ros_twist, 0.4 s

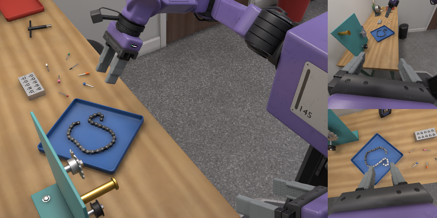R 419 -452 159, 55 -3 -83, -6 -100 0, 44. L 396 53 219, 19 -86 -47, -93 -1 -36, 94. Camera 724 232 766, -41 -58 -71, -81 58 -1

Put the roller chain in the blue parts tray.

right_twist: {linear: {x: -0.007, y: 0.001, z: 0.016}, angular: {x: 0.00, y: -0.08, z: -0.01}}
right_gripper: {position: 0.044}
left_twist: {linear: {x: 0.000, y: 0.000, z: 0.000}, angular: {x: 0.00, y: 0.00, z: 0.00}}
left_gripper: {position: 0.094}
